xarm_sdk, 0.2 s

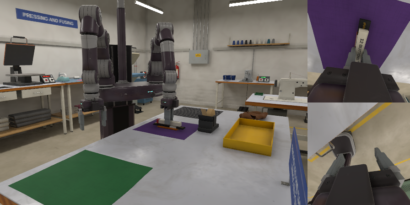R 250 -330 904, 0 0 -100, 0 -100 0, 94. L 392 13 898, -1 0 -100, 38 -92 -1, 21. Base. Camera 1190 -677 1195, -79 59 -19, 60 80 0
right.set_servo_cartesian([250.3, -329.6, 904.2, -179.9, 0.1, 0.0])
right.set_gripper_position(850)
left.set_servo_cartesian([392.1, 12.9, 897.9, -179.6, 0.7, 22.4])
left.set_gripper_position(194)
base.move(0.0, 0.0, 0.0)

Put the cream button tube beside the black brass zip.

right.set_servo_cartesian([250.7, -329.5, 904.1, -179.9, 0.1, 0.0])
left.set_servo_cartesian([392.6, 12.8, 897.2, -180.0, 0.2, 22.4])
left.set_gripper_position(168)
base.move(0.0, -0.2, 0.0)
